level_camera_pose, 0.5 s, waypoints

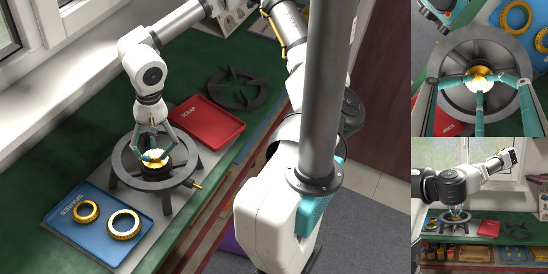R -119 861 743, 0 100 0, -94 0 34, 30, tips 0 -22 199, 19 11 199, -18 11 200. Base. Camera 966, 2 73 69, 100 -2 0
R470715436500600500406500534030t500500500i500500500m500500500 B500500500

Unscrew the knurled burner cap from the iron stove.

R470715436500600500404500471015t500520494i477483491m525486490
